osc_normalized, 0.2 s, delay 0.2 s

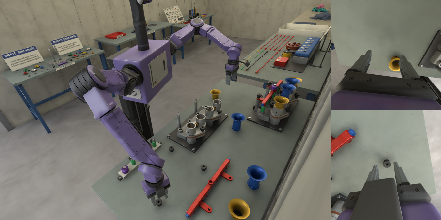R 371 -531 61, 0 0 -100, -57 -82 0, 44. L 468 380 141, 0 0 -100, -27 -96 0, 78. Base. Camera 634 -841 781, -41 70 -59, 89 44 -10

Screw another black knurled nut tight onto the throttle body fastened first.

[-0.002, 0.002, -0.061, 0.000, 0.000, 0.000, 0.06, 0.000, 0.000, 0.000, 0.000, 0.000, 0.000, -0.66, 0.000, 0.000, 0.000]
